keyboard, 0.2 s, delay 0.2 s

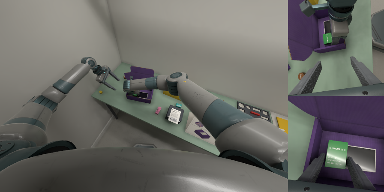R -88 774 519, 9 93 36, 97 0 -23, 65. L -236 636 523, 45 89 6, -22 18 -96, 84. Base. Head 3 57. Camera 807, 0 84 54, 100 0 0

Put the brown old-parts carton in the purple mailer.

R> a1 r32 s2
